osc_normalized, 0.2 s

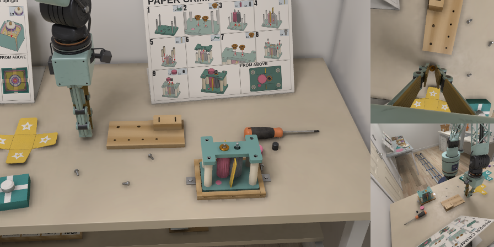R 705 -294 34, 0 0 -100, -100 0 0, 21. Base. Camera -322 -510 869, 77 -3 -63, -5 -100 0

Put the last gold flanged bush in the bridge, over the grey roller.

[-0.033, -0.069, 0.151, 0.000, 0.000, 0.000, 0.85, 0.000, 0.000, 0.000]
